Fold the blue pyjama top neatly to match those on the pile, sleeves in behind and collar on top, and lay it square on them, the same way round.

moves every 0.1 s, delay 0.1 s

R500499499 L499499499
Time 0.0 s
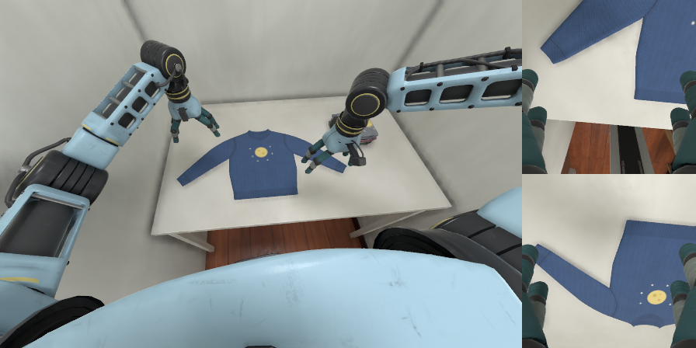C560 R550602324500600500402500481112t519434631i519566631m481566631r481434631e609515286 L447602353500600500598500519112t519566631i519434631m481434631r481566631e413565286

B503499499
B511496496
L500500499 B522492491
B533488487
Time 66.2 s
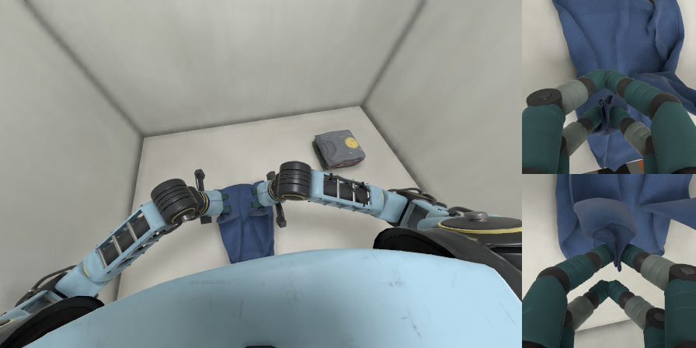C560 R502626304471593521406477474000t518499631i519515631m481504631r481495632e590595282 L469626299518594529597478514000t519501631i519492632m481490632r481506633e402599238

L489509518490499503500e499492526
L489510519489499503500e500491527
L489511519489499503500e502492526
L489512518490499503500
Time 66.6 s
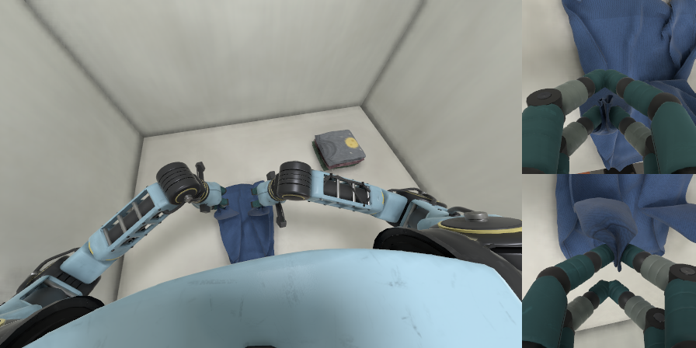C560 R502625304471593522406477474000t518499631i519515631m481504631r481495632e590595282 L466629304514597519597483517000t519501631i519492632m481489633r481506632e402596246

L489514517490499504500
L490514516491500503500
L491515515491500503500
L491516514492500503500
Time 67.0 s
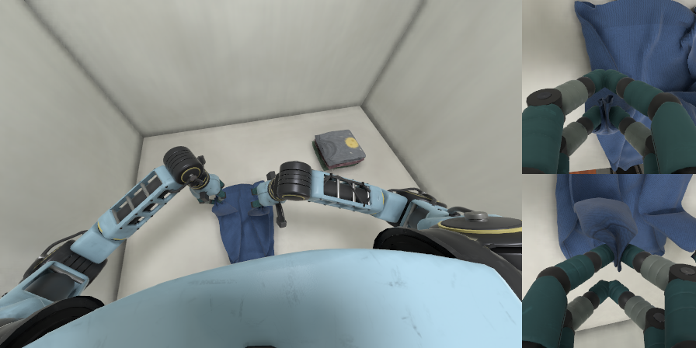C560 R502625304471593522406477474000t518499631i519515631m481504631r481495632e590595282 L461634311510599505598489519000t519501631i519492632m481489633r481506632e405595254

L492518513492500503500
L492519512492500503500
L492520512492500502500
L493521511492500502500
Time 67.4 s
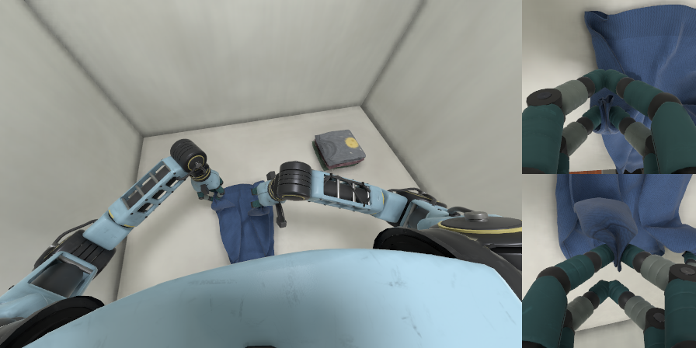C560 R502625304471593522406477474000t518499631i519515631m481504631r481495632e590595282 L459640315507600496598494520000t519501631i519492632m481489633r481506632e407595258

L493522510493500502500
L495521508494500502500
L495518507495500502500
L497513504
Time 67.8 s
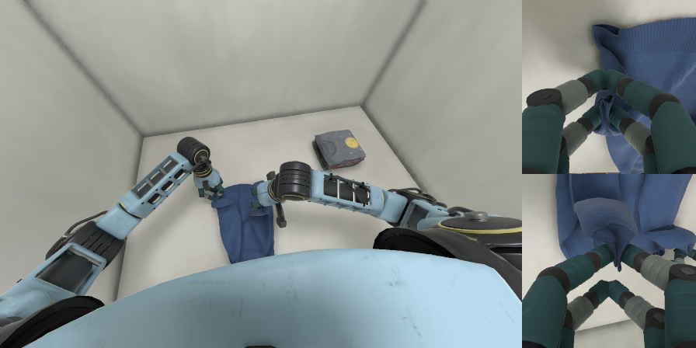C560 R502625304471593521406477474000t518499631i519515631m481504631r481495632e590595282 L456647318505599486598498520000t519501631i519492632m481489633r481506632e411594262

L498509502
L499504500500500500500
hold
L500500499500500500500
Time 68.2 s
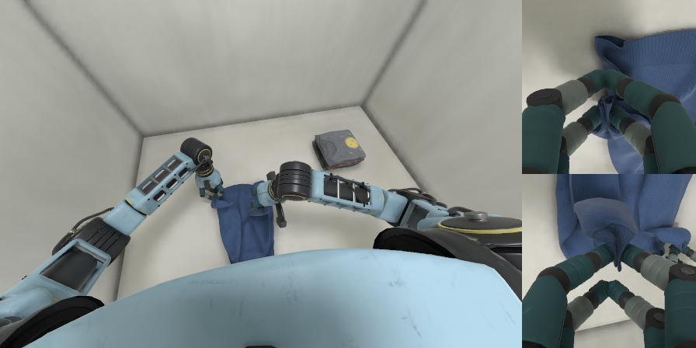C560 R502625304471593521406477474000t518499631i519515631m481504631r481495632e590595282 L455651320504599483598500520000t519501631i519492632m481489633r481506632e413594264

R500500499
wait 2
Lt500479485i500536473
Lt500507497i500501496
Lt500514499i500492499
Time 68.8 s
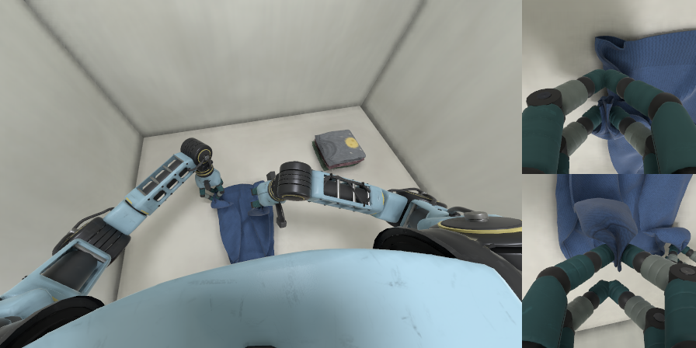C560 R502625304471593521406477474000t518499631i519515631m481504631r481495632e590595282 L455652320504599483598500520000t519502631i519493632m481489633r481506632e413594264

Lt500517500i500492499
Lt500519502i500490500
Li500489500
Li500488500
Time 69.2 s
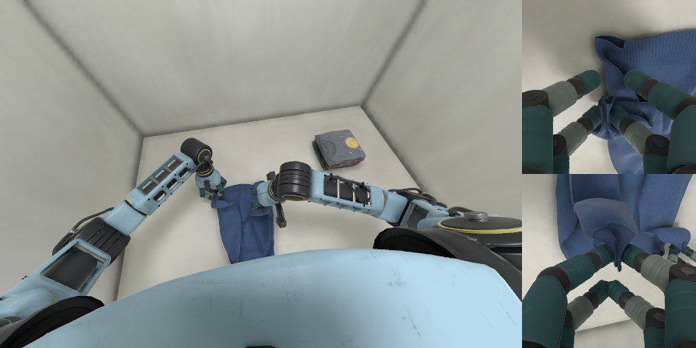C560 R502625304471593521406477474000t518499631i519515631m481504631r481495632e590595282 L455652320504599483598500520022t519523631i519484630m481489633r481506632e413594264

hold
Li500494500
hold
hold
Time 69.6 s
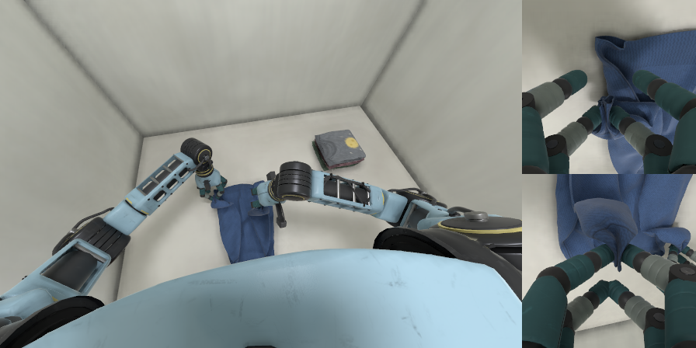C560 R502625304471593521406477474000t518499631i519515631m481504631r481495632e590595282 L455652320504599483598500520037t519527631i519474631m481489633r481506632e413594264

L500501499
L500503499500500499500
L501506498499500499500
L501509498499500498500
L502511497499500498500
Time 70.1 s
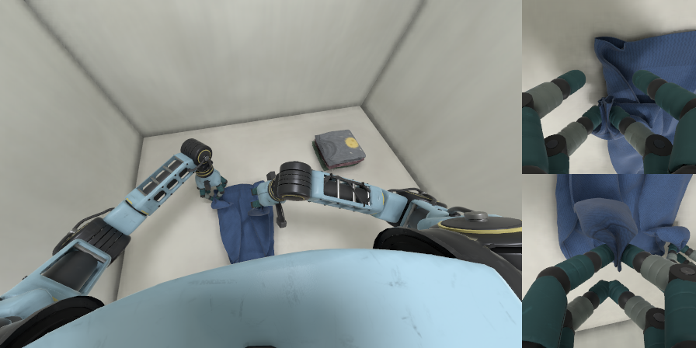C560 R502625304471593521406477474000t518499631i519515631m481504631r481495632e590595282 L456653320504598483598499520038t519527631i519473631m481489633r481506632e413594264

L501512497499500497500
L502512496499499497500
L501511496499499497500
L501509497
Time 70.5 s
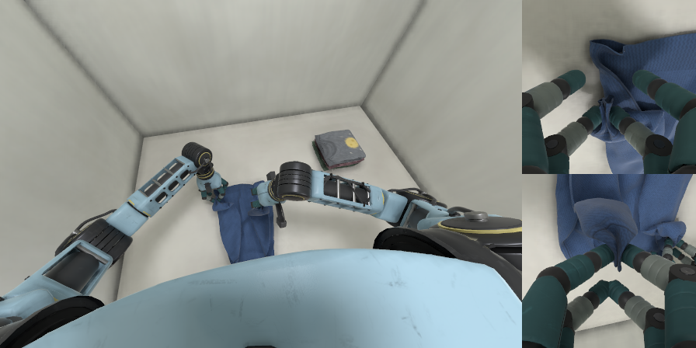C560 R502625304471593521406477474000t518499631i519515631m481504631r481495632e590595282 L456657319507598481598497521038t519527631i519473631m481489633r481506632e414595263

L501506498
hold
hold
hold
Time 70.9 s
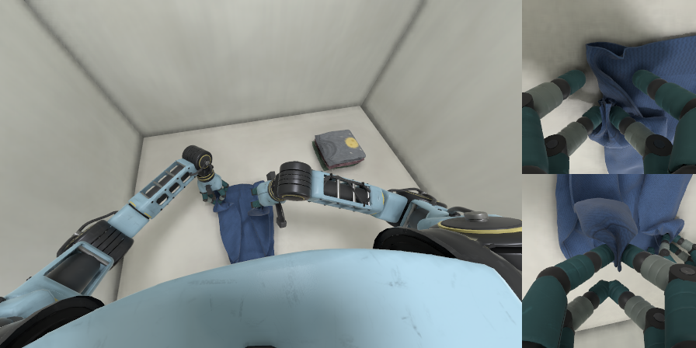C560 R502625304471593521406477474000t518499631i519515631m481504631r481495632e590595282 L457659318509598481598495521038t519527631i519473631m481489633r481506632e414596263

Lt500492500i500509500
Lt500480498i500514498
Lt500477495i500518494
Lt500477493i500518493
Li500517492
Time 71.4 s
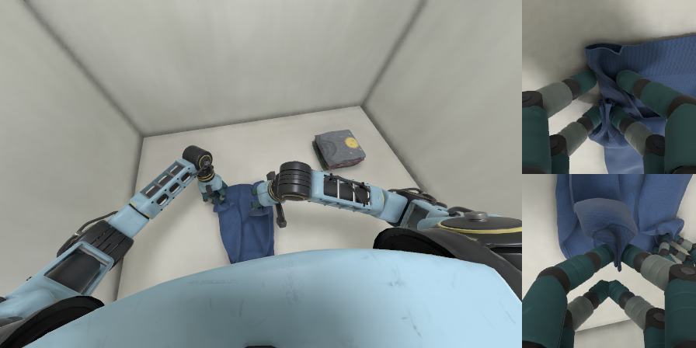C560 R502625304471593521406477474000t518499631i519515631m481504631r481495632e590595282 L457659318509598481598495521008t519509629i519485629m481489633r481506632e414596263

Li500515493
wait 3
L500498499
L501496499500500501500e504501501
L502493500499501502500
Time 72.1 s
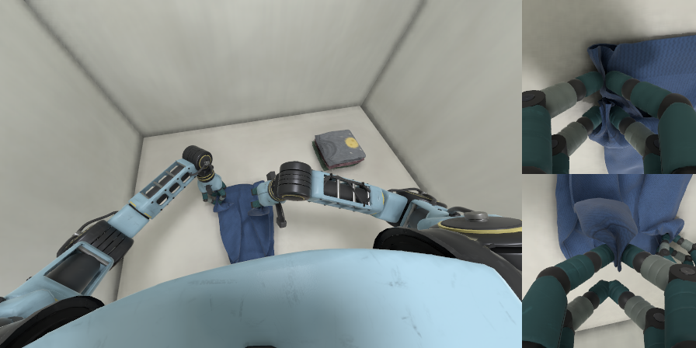C560 R502625304471593521406477474000t518499631i519515631m481504631r481495632e590595282 L457659318509598481598495521000t519504628i519488628m481489633r481506632e414596263

L503490500499501504500
L505488501499501506500
L507487501499502508500
L509489501498502509500
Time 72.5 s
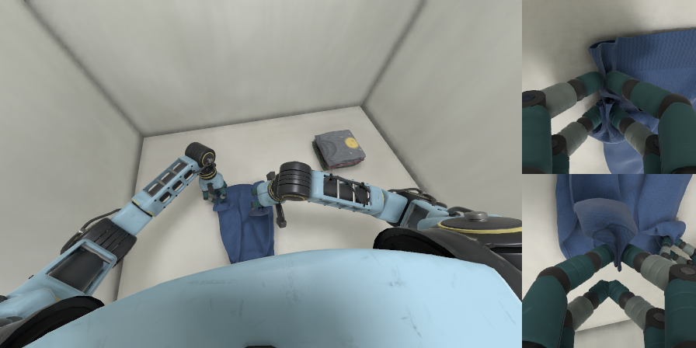C560 R502626304471593521406477474000t518499631i519515631m481504631r481495632e590595282 L458656319504598480598500520000t519504628i519488628m481489633r481506632e415596264

L510492502498502510500
L512495503497502512500e516489522
L514497503497503513500e519485526
L516498504497503514500e523483528
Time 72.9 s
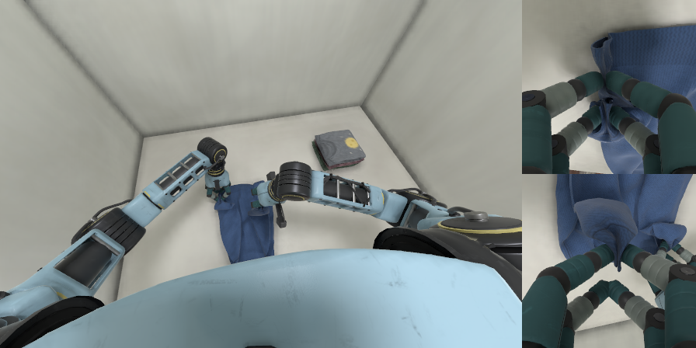C560 R502626304471593521406477474000t518499631i519515631m481504631r481495632e590595282 L461654320491597477598513517000t519504628i519488628m481489633r481506632e420594269

L516498504497503514500e527483526
L515499504498503514500e529484524
L513500504498503513500
L512503503498503512500
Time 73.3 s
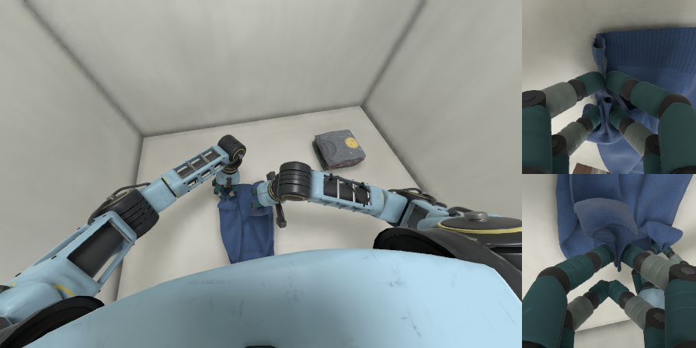C560 R502626304471593521406477474000t518499631i519515631m481504631r481495632e590595282 L466653321475593474595529513000t519504628i519488627m481489633r481505632e428588278

L511506502498503511500
L510507502499502510500
L508508501499502508500
L505506501500502506500
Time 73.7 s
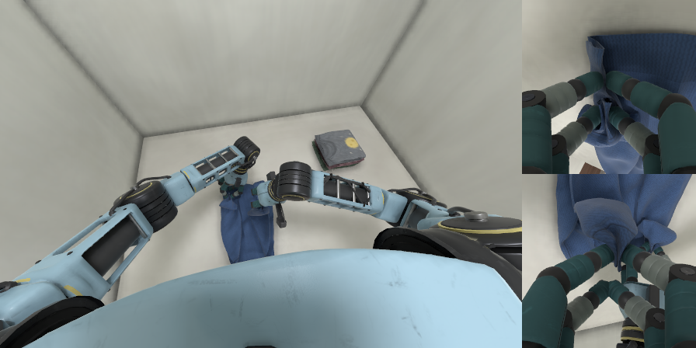C560 R501625304471593521406477474000t518499631i519515631m481504631r481495632e590595282 L469655322462588473590541510000t519504628i519488627m481489633r481505632e439585282

L503504500500501504500
hold
L500500499500500501500
hold
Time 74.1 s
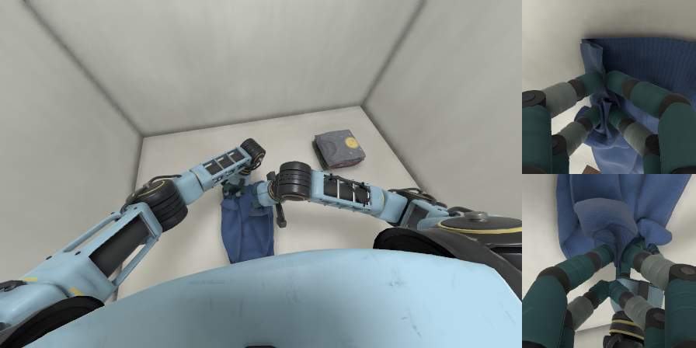C560 R501625304471593521406477474000t518499631i519515631m481504631r481495632e590595282 L470657323458586473589546508000t519504628i519488627m481489633r481505632e446584283

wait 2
Lt500504503i500504502
Lt500521503
Li500503502
Lt500516501i500500502
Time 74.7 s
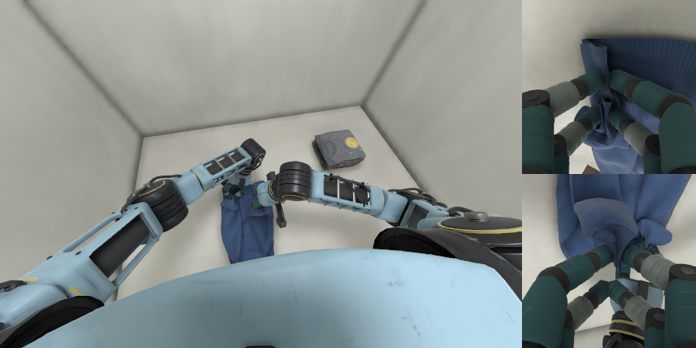C560 R501625304471593521406477474000t518499631i519515631m481504631r481495632e590595282 L470657323458586472588546508004t519511631i519490629m481489633r481505632e446584283

Lt500507500
hold
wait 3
L500500499500500499500
L500501499500500498500
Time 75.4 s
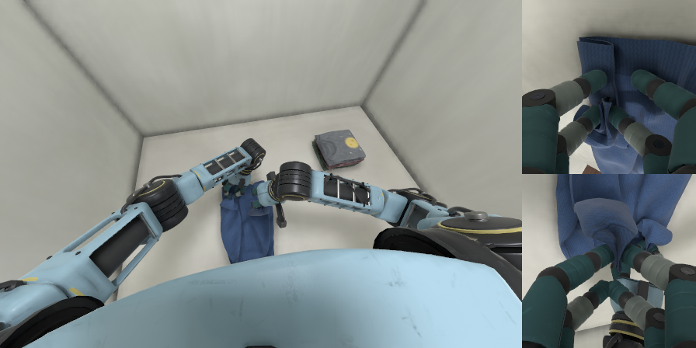C560 R501625304471593521406477474000t518499631i519515631m481504631r481495632e590595282 L470657323458586473588546508019t519525631i519490631m481489633r481505632e446584283

L501501499501499496500
L502501500501499495500
L503501500501498493500
L503501500501498491500
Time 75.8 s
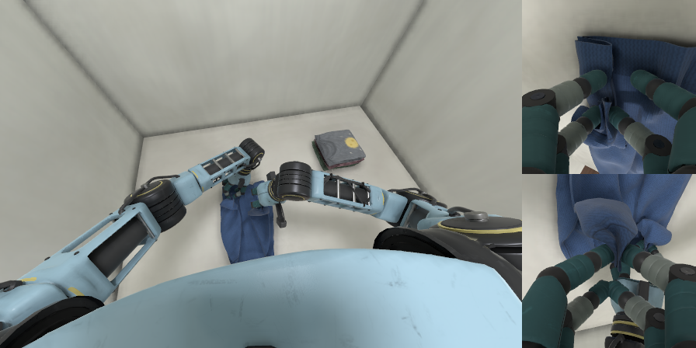C560 R501625304471593521406477474000t518499631i519515631m481504631r481495632e590595282 L471657323461588473590543509019t519525631i519490631m481489633r481505632e444585283

L503501500502498490500
L503500500503498490500
L504499500503498490500
L503497500503498491500
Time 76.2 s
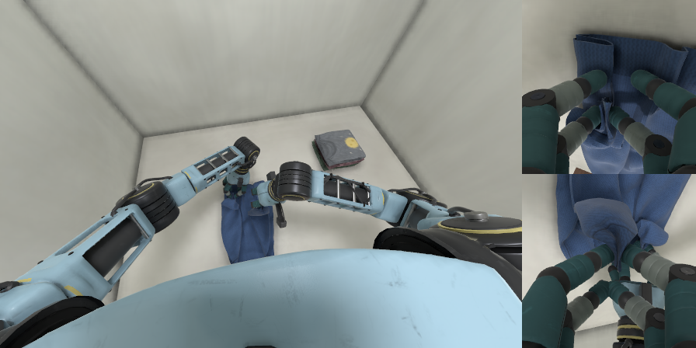C560 R501625304471593521406477474000t518499631i519515631m481504631r481495632e590595282 L472657323471592474594533512019t519525631i519490631m481489633r481505632e440586282

L503494500504498492500
L502489500506498493500
L502485499507498493500
L502482499508499494500
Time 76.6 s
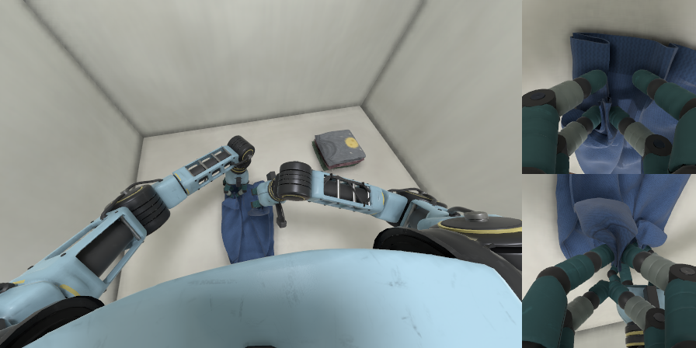C560 R501625304471593521406477474000t518499631i519515631m481504631r481495632e590595282 L474656324481596478596523515020t519527631i519490631m481489633r481505632e434587280

L502482499508499494500
L502483500508500494500
L502484502508500494500
L502484503508500494500
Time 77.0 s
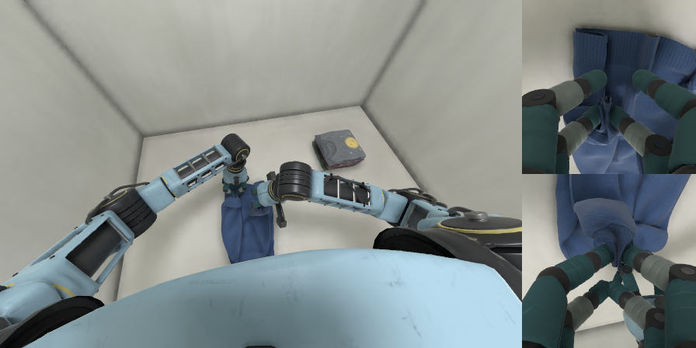C560 R502625304471593521406477474000t518499631i519515631m481504631r481495632e590595282 L475650324488599488597514518020t519527631i519490631m481489633r481505632e426588278

L502483505509500495500
L501483506510500495500
L501483507510500495500
L500484508510500495500
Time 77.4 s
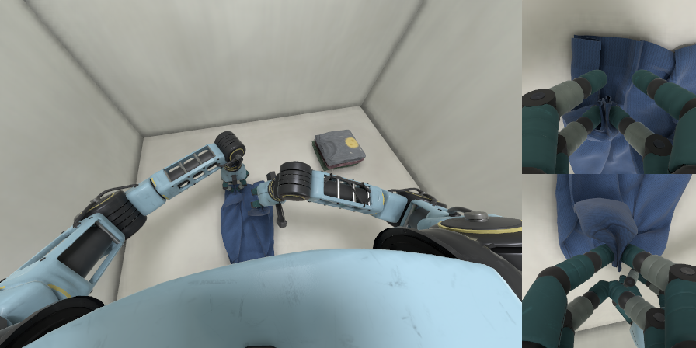C560 R502625304471593521406477474000t518499631i519515631m481504631r481495632e590595282 L476644326495600498598506519020t519527631i519490631m481489633r481505632e421587277

L500484510510500495500
L500485510510500496500
L500486509509500496500e493501496
L501489507508500497500
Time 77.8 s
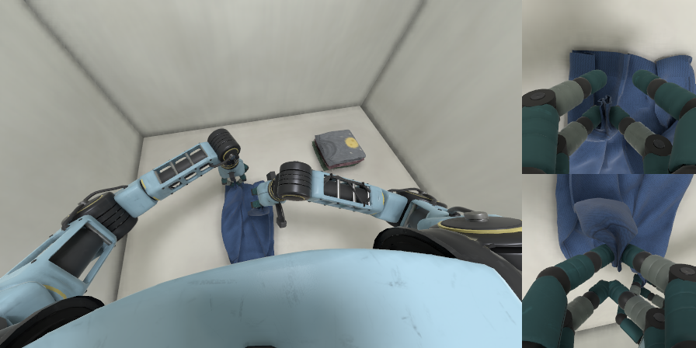C560 R502625304471593521406477474000t518499631i519515631m481504631r481495632e590595282 L476639330500600510598498519020t519527631i519490631m481489633r481505632e417586275

L501492505506500498500
L500495503504500499500
hold
hold
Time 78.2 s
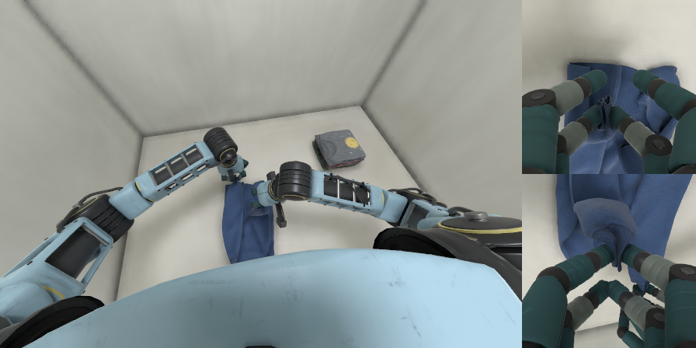C560 R502625304471593521406477474000t518499631i519515631m481504631r481495632e590595282 L476636332503598518598494519020t519527631i519490631m481489633r481505632e416587274

hold
L500499499
hold
Le493486508
Le487470516
Le484457522
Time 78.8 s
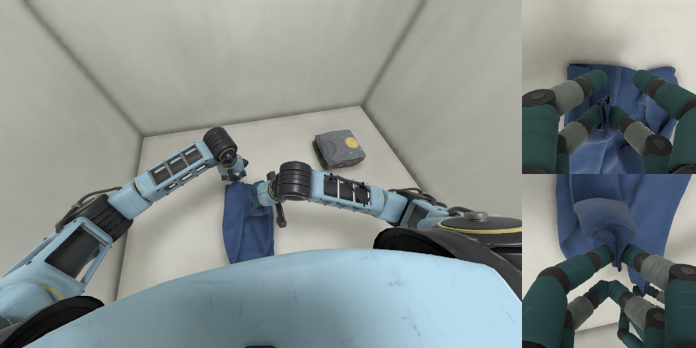C560 R502625304471593521406477474000t518499631i519515631m481504631r481495632e590595282 L477636332503598518598493519020t519527631i519490631m481489633r481505632e415586275

Le487451524
Le491448523
L499499499e496446522
Le502444521
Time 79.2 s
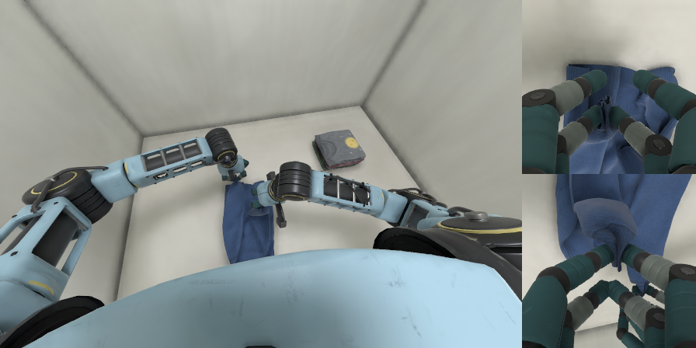C560 R502626304471593521406477474000t518499631i519515631m481504631r481495632e590595282 L477636332503598519598494518020t519527631i519490631m481489633r481505632e411571282

Le507448518
L498500501e507461512
L497503502
L496507503
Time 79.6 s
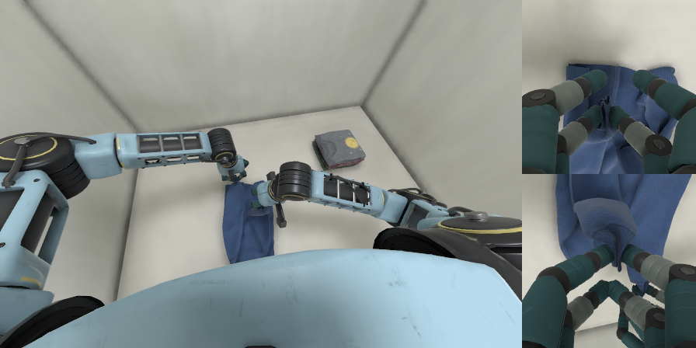C560 R501626304471593521406477474000t518499631i519515631m481504631r481495632e590595282 L476636333503598519598493519020t519527631i519490631m481489633r481505632e412553289

L496511504
L496516506
L495520507501500499500
L495522506
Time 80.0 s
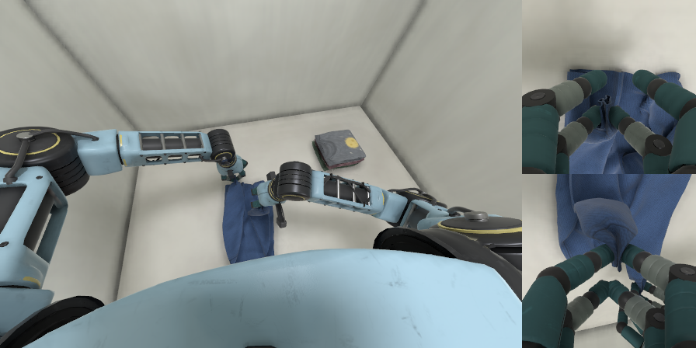C560 R502625304471593521406477474000t518499631i519515631m481504631r481495632e590595282 L475640335503598518598493519020t519527631i519490631m481489633r481505632e414555289

L495522505502500499500
L495520503502500499500
L495518502502500499500
L496514500503501499500
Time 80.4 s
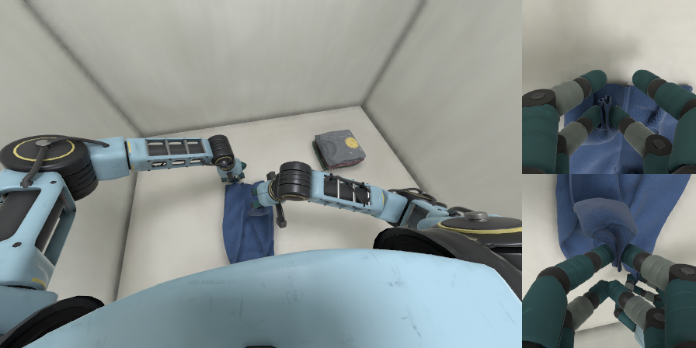C560 R502625304471593521406477474000t518499631i519515631m481504631r481495632e590595282 L474647336504598519598492519020t519527631i519490631m481489633r481505632e414558289

L496510499
L497504497503500499500
L498500495504500498500
L499495490506500498500
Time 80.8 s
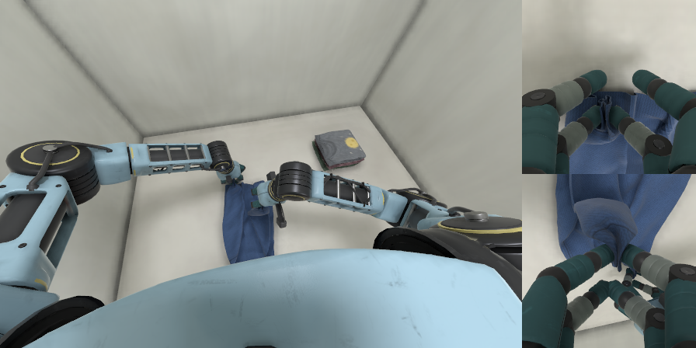C560 R502625304471593521406477474000t518499631i519515631m481504631r481495632e590595282 L473651337505597522598491518020t519527631i519490631m481489633r481505632e414560288

L500492485507501498500
L501490481508501498500
L502490479509501498500
L502492478509501498500
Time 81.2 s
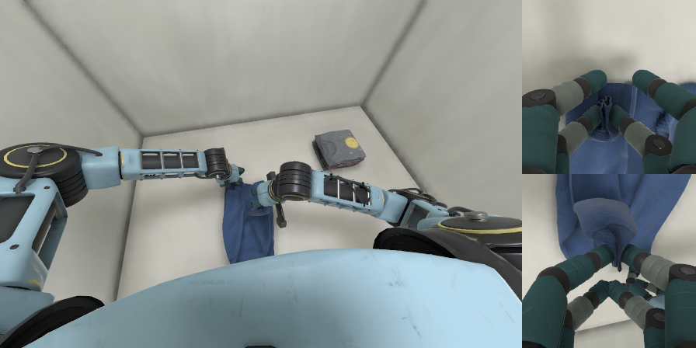C560 R502625304471593521406477474000t518499631i519515631m481504631r481495632e590595282 L473649332508595530598487516020t519527631i519490631m481489633r481505632e408559285

L503494479509501498500
L502498480508501499500
L501500482508502499500
L501502482508502499500
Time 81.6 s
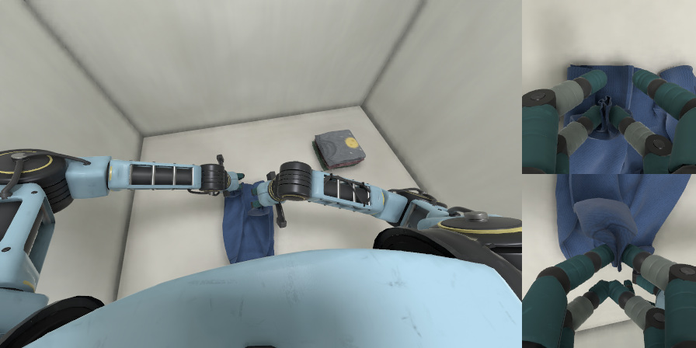C560 R502625304471593521406477474000t518499631i519515631m481504631r481495632e590595282 L473647326510592539598484514020t519527631i519490631m481489633r481506632e404560283

L501503483508501499500e494508493
L501504483507501499500e496508494
L501505484507501499500e496508494
L501506485507501499500
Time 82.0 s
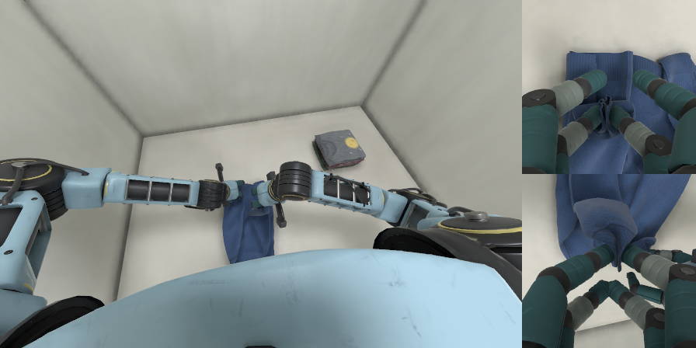C560 R502626304471593521406477474000t518499631i519515631m481504631r481495632e590595282 L474648321511588547598482511020t519527631i519490631m481489633r481506632e402562281

L506506485506501498500e502505500
L518506482505502496500e531473529
L506506488504501499500e561436549
L494504496503500502500e563432544
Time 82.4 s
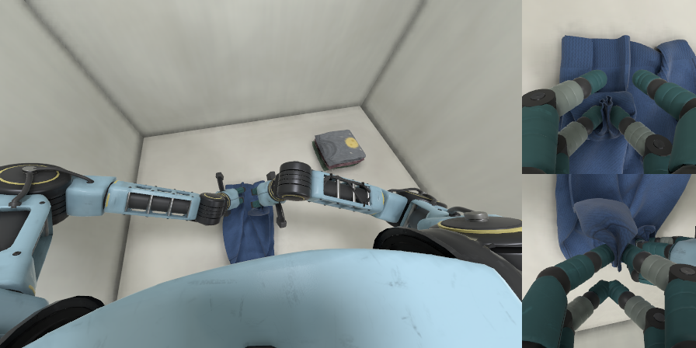C560 R502626304471593521406477474000t518499631i519515631m481504631r481495632e591595282 L476650316515584553597478508020t519527631i519490631m481489633r481506633e404563282

L485502502e547452525
L490500502e525474511
Le512491504
hold
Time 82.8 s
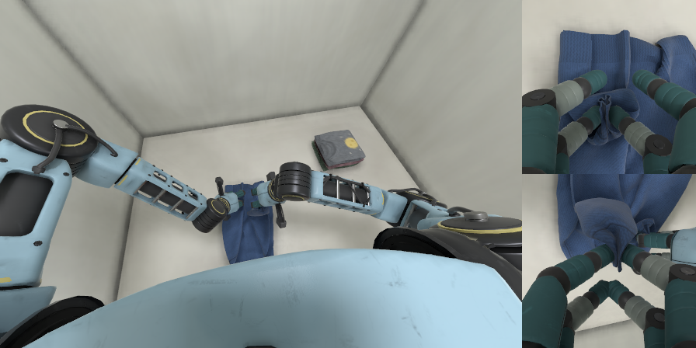C560 R501626304471593521406477474000t518499631i519515631m481504631r481495632e590595282 L474651315514582555598479507020t519527631i519490631m481489633r481506632e420546293

hold
hold
hold
Lt500495500i500488500m500517488r500483486
